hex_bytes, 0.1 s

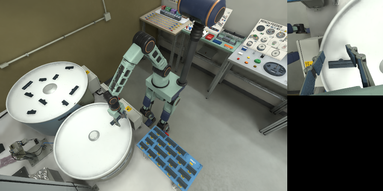R -184 941 436, 8 100 -5, -55 0 -83, 66. Base. Camera 1011, -2 82 57, 100 3 0

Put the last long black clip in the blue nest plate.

75581A80B7F37C689484F800800800
